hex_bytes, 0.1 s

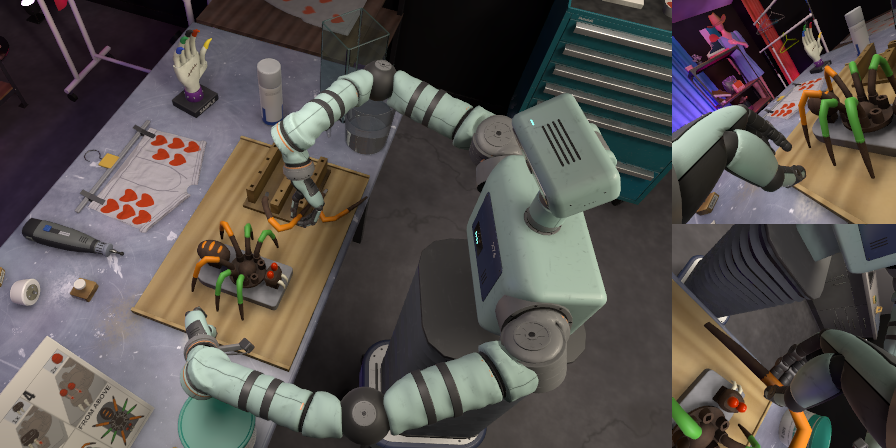R -37 967 650, -41 89 -20, 81 25 -53, 8, tips 13 27 104, 20 47 105, 5 48 105. L -222 1049 430, 6 92 39, 60 28 -75, 12, tips 13 -22 104, 13 -57 106, 6 -37 62. Base. Camera 2173, 4 83 55, 100 -5 0

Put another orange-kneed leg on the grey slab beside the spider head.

7997768738116B075BFFF800800800800800800800800800800800800800800800D93800800800800800800800800800800800800
